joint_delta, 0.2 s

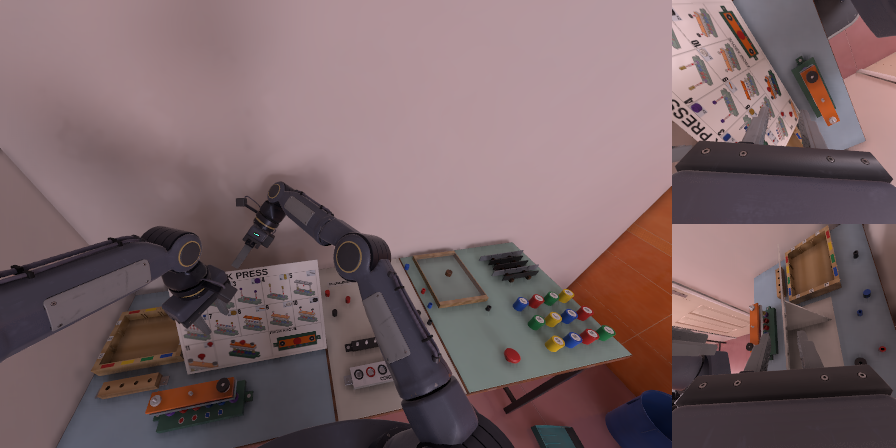R joints -19 77 18 27 14 88 -51, 562 175 290, -37 66 -65, 87 0 -50, 36. L joints 16 11 31 111 -27 68 -99, 380 202 302, 0 0 -100, -81 59 0, 40. Torso joints 570. Base. Camera 57 -14 812, 76 -14 -64, -18 -98 0

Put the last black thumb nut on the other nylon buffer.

R505490500532500480493500 L500500500500500500500501 B500500500
